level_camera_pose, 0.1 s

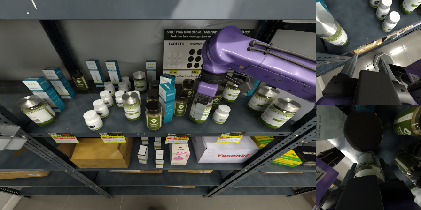R 161 270 295, 0 100 0, 51 0 86, 65. L -396 252 166, 30 85 44, 83 0 -56, 65. Base. Head 0 40. Camera 1553, 0 64 77, 100 0 0
R540568324500600500551500586065 L401563292530585544583500444065 B500500500 E500500

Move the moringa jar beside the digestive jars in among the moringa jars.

R547567314501600499557500582059 L401563291530585544583500444065
